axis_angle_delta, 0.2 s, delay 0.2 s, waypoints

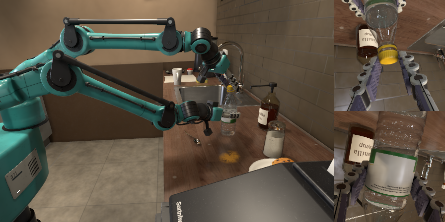R 920 188 97, 76 58 -29, -60 80 0, 62. L 911 180 228, 56 43 -71, -61 79 0, 30. Camera 643 -646 447, 0 93 -36, 100 -2 -4

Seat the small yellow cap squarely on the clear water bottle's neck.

right position: 0.0 -0.1 0.0; rotation: -0.95 -0.10 -0.31 0.4; gripper: 5.2
left position: -0.2 0.5 -0.2; rotation: 0.00 0.00 -1.00 40.6; gripper: 0.1
